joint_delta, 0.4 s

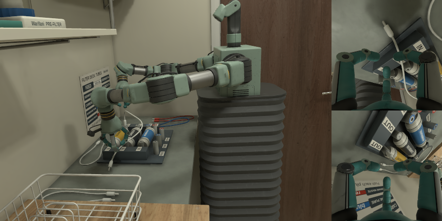R joints 75 31 -60 60 136 -112 -30, 609 -168 163, -9 54 -84, -4 84 55, 33, tips 0 -24 133, 21 12 133, -21 12 132. L joints 88 40 -98 75 -105 93 -15, 564 251 91, -9 -19 -98, 94 -34 -2, 33, tips 0 24 133, 21 -12 132, -21 -13 133. Torso joints 444. Base. Camera 269 1345 552, 7 -96 -27, -100 -5 -6

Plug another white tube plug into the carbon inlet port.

Rt500499500i500500500m500500500 L502499501504486505591501t500500500i500500500m501500500 B500500500
